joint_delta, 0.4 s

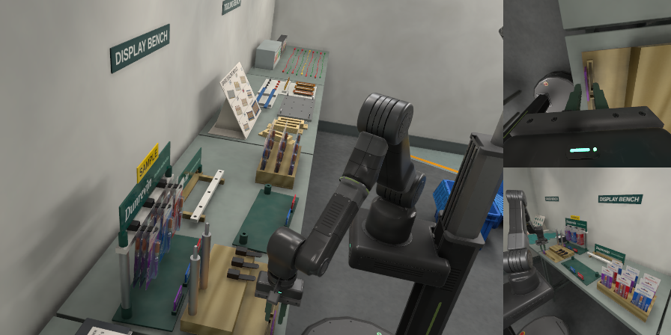R joints -64 53 79 0 48 -27, 362 464 50, 0 0 -100, 100 2 0, 22. Torso joints 524. Base. Camera 333 1250 880, 14 -87 -47, -97 -21 10

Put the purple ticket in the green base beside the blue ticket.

R500513500500488500478 B500500500
